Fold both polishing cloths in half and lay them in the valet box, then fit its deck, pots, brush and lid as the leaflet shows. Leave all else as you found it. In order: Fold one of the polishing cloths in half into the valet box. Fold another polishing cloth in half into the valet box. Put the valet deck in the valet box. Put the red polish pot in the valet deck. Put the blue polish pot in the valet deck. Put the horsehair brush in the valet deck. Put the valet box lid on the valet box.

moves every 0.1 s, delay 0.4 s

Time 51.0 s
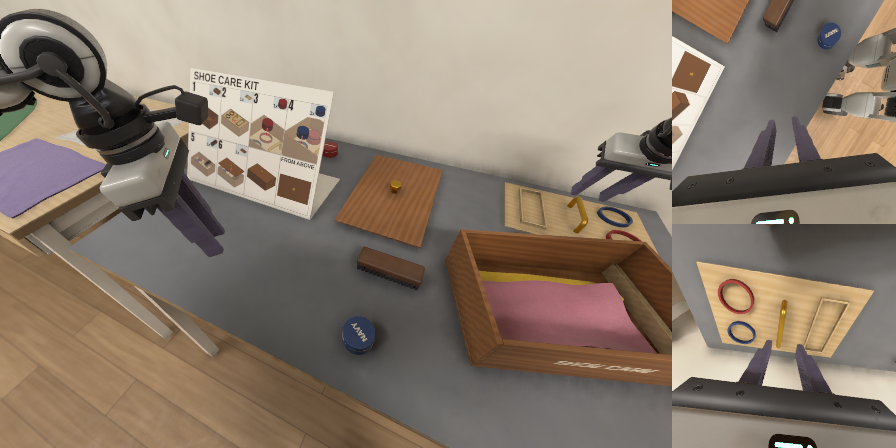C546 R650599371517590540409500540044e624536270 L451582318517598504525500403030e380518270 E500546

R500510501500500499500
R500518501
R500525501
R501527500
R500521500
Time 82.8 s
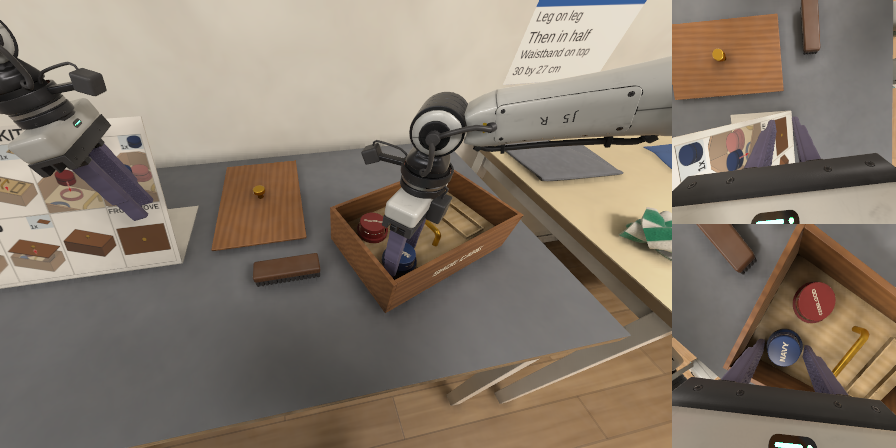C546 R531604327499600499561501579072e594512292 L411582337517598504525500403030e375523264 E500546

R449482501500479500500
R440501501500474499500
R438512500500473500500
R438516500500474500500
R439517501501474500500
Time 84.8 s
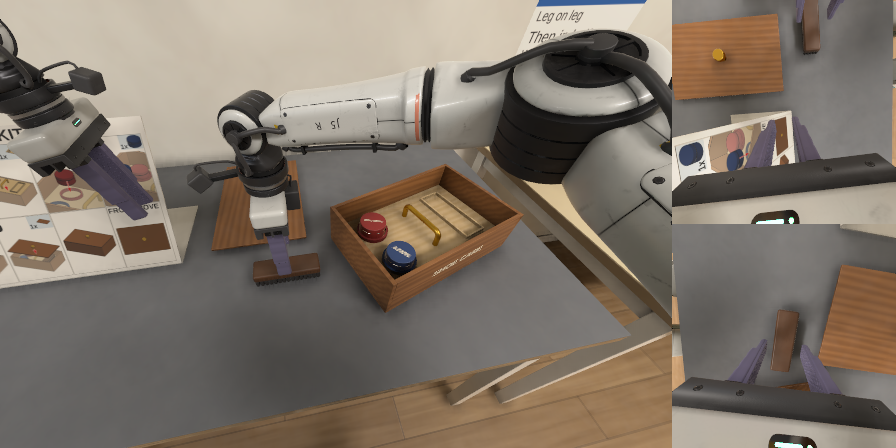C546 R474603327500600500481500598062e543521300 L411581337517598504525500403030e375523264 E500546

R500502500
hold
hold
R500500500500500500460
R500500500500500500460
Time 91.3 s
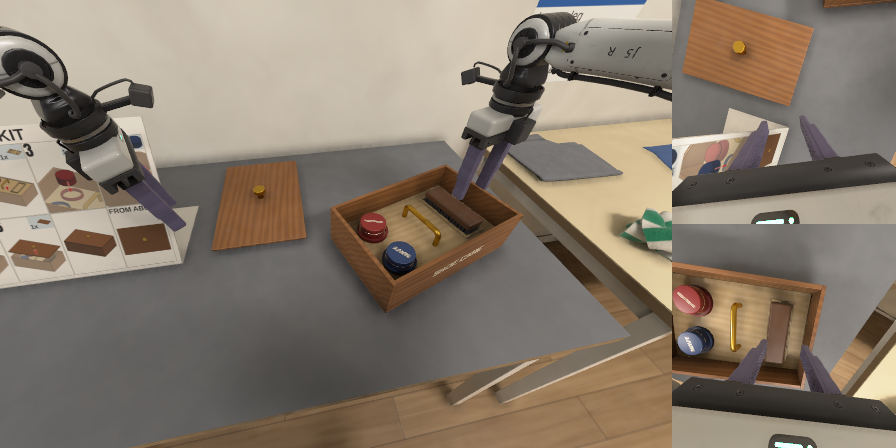C546 R574586360500600500587500549062e598516291 L425587340510598516565506424058e375523265 E500546

L522513554509469495500e539504532
L522512553510470495500
L521511551510472494500
L517508541509477495500
L511505529507484496500
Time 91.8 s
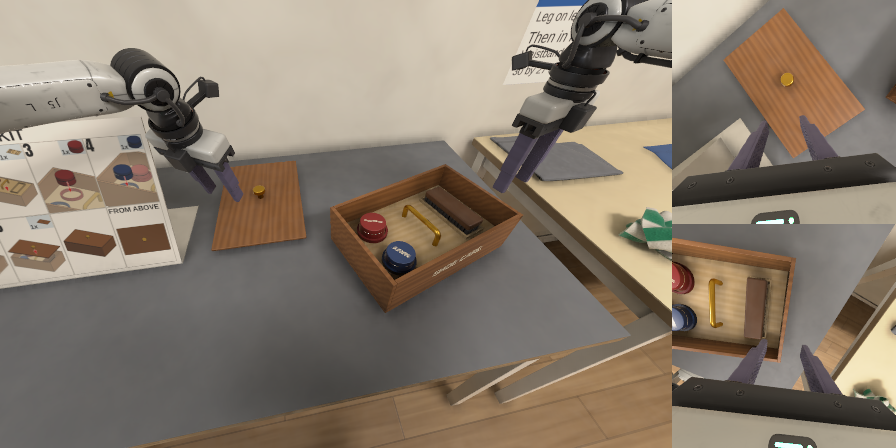C546 R590582358500600500587500549062e605513285 L438594367499595531597509476058e392522284 E500546

L505502515504491498500
L501501505
hold
hold
hold
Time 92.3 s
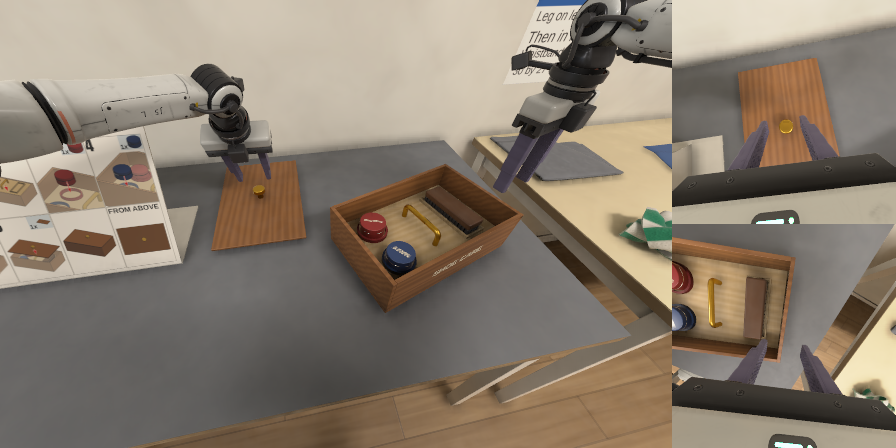C546 R590582358500600500587500549062e605513285 L448599388492590542598500518058e412527296 E500546

hold
L499499501
hold
hold
L500500500
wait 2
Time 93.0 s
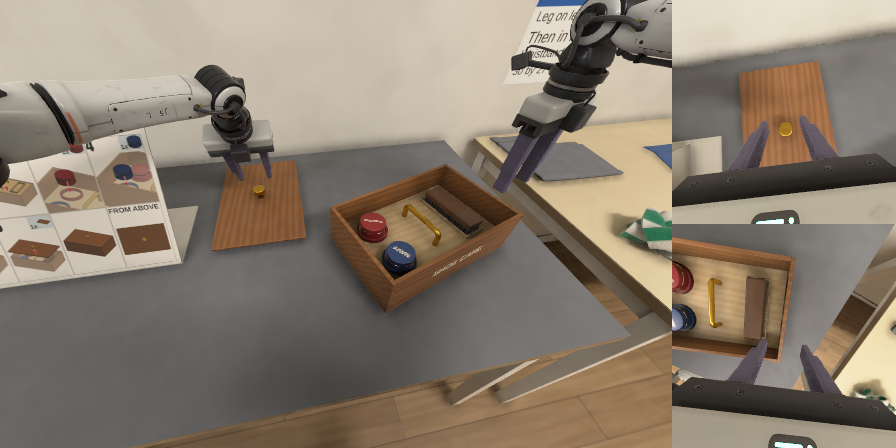C546 R590582358500600500587500549062e605513285 L447599389491590543598500519058e413527297 E500546

L500510499
L500521498500501499500
L500527499
L499527500500500500500
L500522500
L501514500
L500507500
L500502500
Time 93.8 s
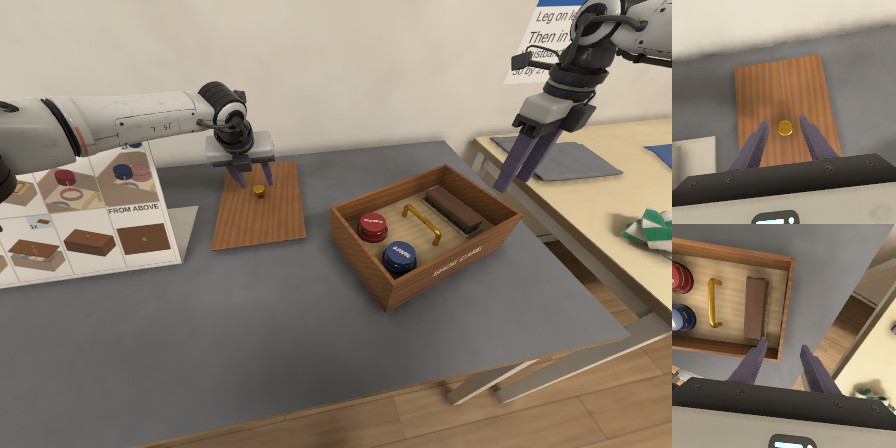C546 R590582358500600500587500549062e605513285 L447606388493590543598499518058e413531297 E500546

hold
hold
hold
L500499500500500500460
L500499500500500500460
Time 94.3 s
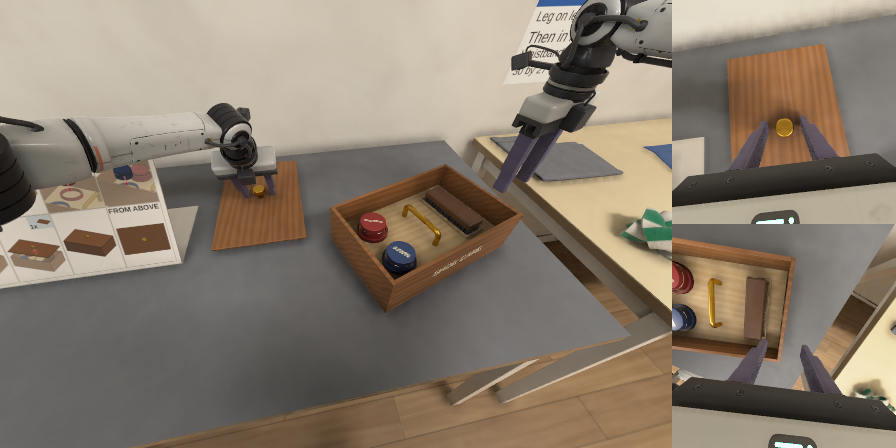C546 R590582358500600500587500549062e605513285 L447613388492590543598500519058e414534298 E500546

L500500500500500500460
hold
L500500500500500500460
L500500500500500500467
R501500499 L500498500
R506500491 L500488500
R513499480 L500474500
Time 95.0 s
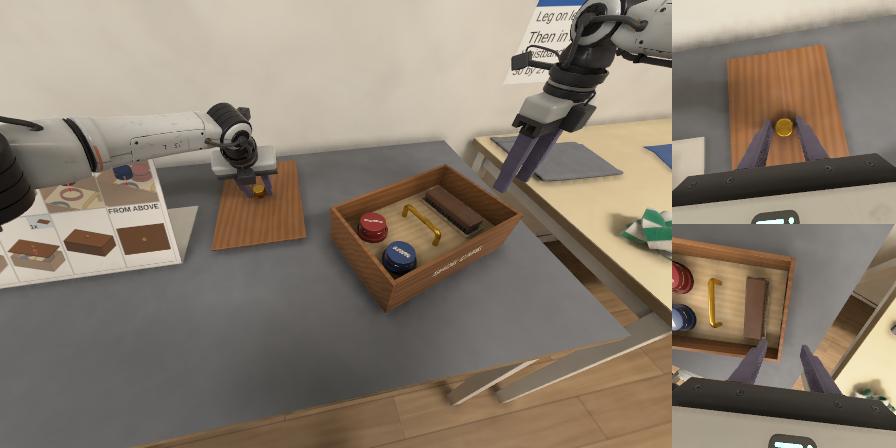C546 R590582358500600500587500549062e605513285 L447613388492590543598500519033e414534298 E500546

R522499467 L504455499500501500500
R528499458 L510444496500503500500
R531500454 L523447491499508500500
R530500455 L538457485498513500500e508477499
R524501464 L549472481497517501500e514482501
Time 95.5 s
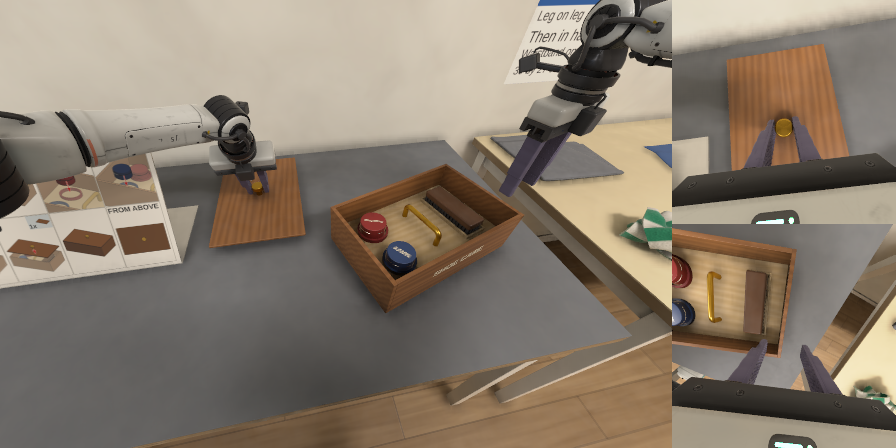C546 R593582354500600500587500549062e610513281 L447608388492590543598500519031e413532297 E500546

R517501474 L555482479497519501500
R509500486 L557489478498520500500
L557490478498520500500
L558490478498521499500
L558490478499521499500
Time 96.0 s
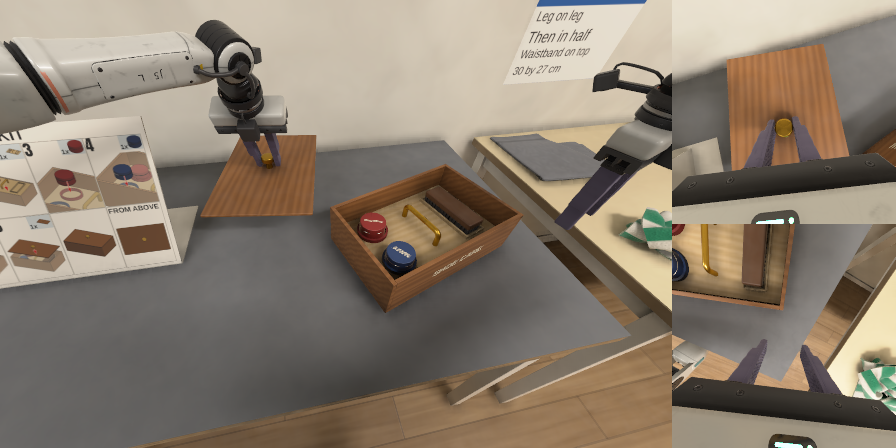C546 R608582332500600501587500549062e628517259 L463585383500592540600501500031e416520297 E500546

L557490478500520499500
L557490477500520499500
L557489477501520498500
L558489478501520498500
L557489478502520498500
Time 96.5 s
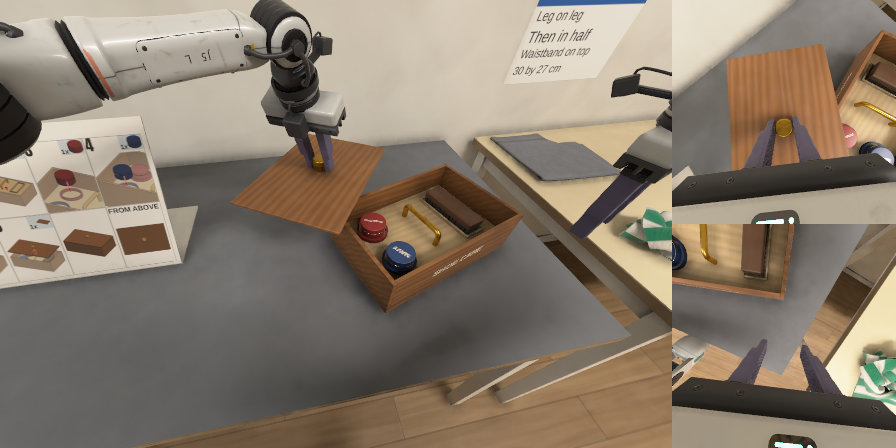C546 R610582329500600500587500549062e630518256 L495580371514593534592500461031e427518299 E500546

L557491477503520497500
L556495478503519497500
L551501480503517497500
L533511487502511498500
L514519494501505499500
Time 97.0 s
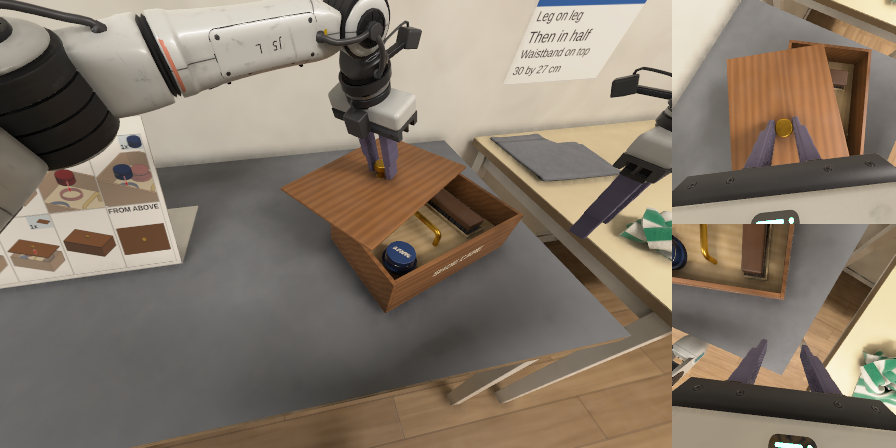C546 R610582329500600500587500549062e630518256 L526575358528592526570499429031e444519300 E500546

L502514499
hold
hold
hold
L500506500
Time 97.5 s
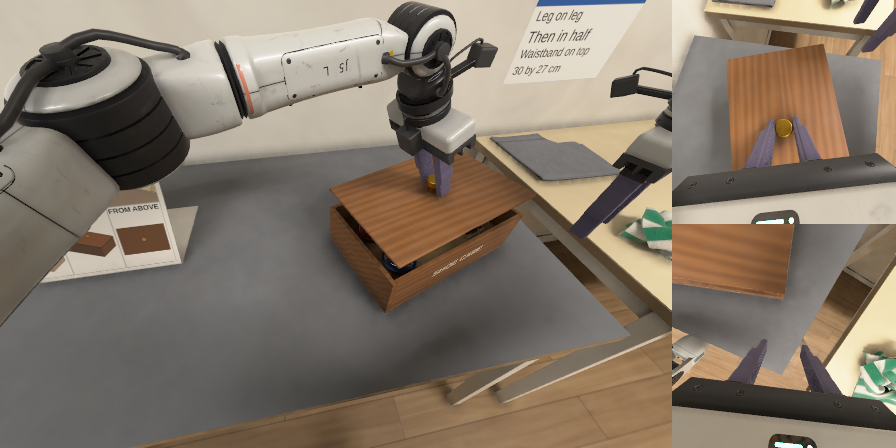C546 R610582329500600500587500549062e630518256 L548579350538590521550500413031e457523299 E500546

L500513499
L500516499
L499514500
L499511500
L499507499
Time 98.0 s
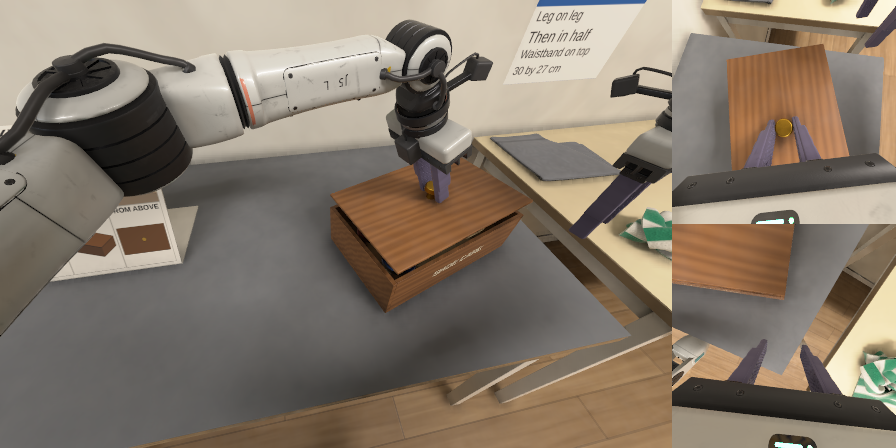C546 R610582329500600500587500549062e630518256 L548582350538590521549499413031e456525300 E500546

L500502499
hold
hold
L500501500500500500527
hold
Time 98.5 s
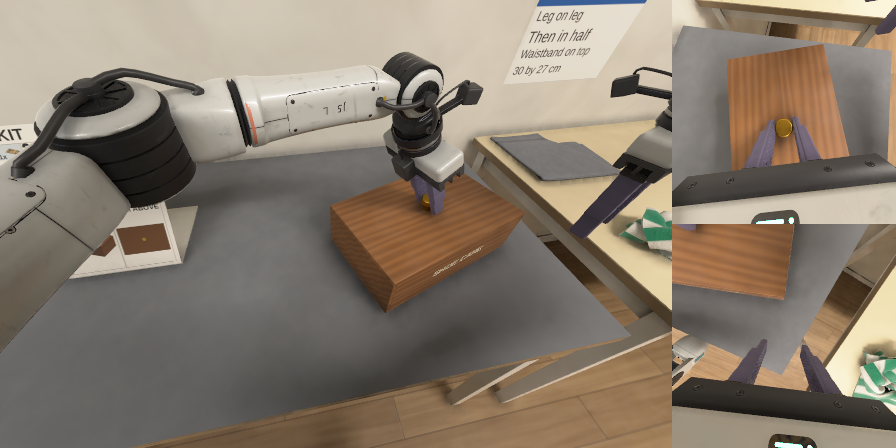C546 R610582329500600500587500549062e630518256 L548589350538590521549499413031e456528300 E500546

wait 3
L500500500
hold
hold
L500489500
L497477499
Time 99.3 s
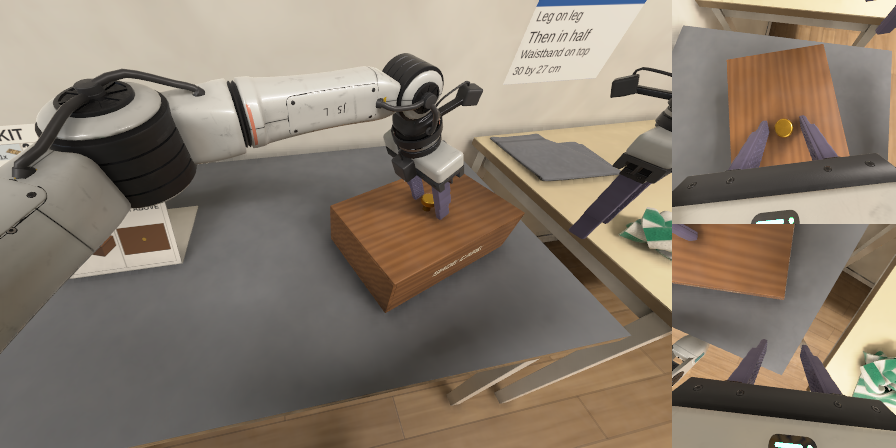C546 R610582329500600500587500549062e630518256 L548589350538590521550500413058e456528300 E500546

L487466497
L475461494
L464463491e461476499
L456469489
L453473488
L456475489
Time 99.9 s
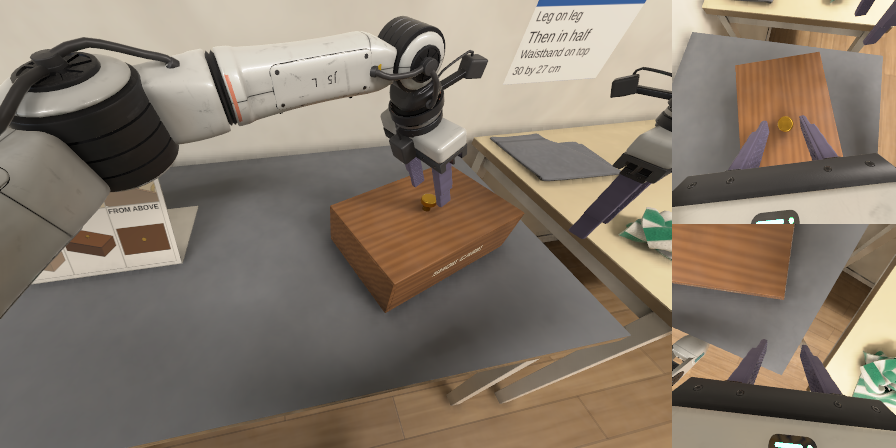C546 R610582329500600500587500549062e630518256 L546580349538590521549500413058e453524300 E500546

L465479491
L475486493
L487493497
hold
hold
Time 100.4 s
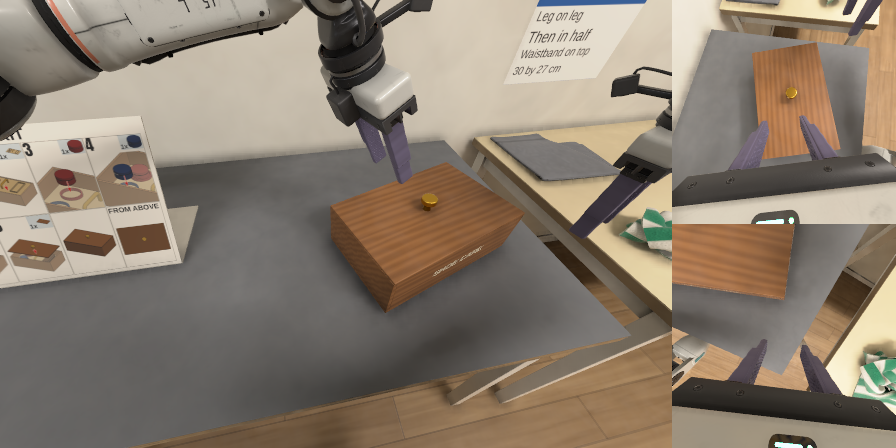C546 R610582329500600500587500549062e630518256 L522561343539590522550500413058e430514298 E500546

hold
hold
hold
hold
L501501500
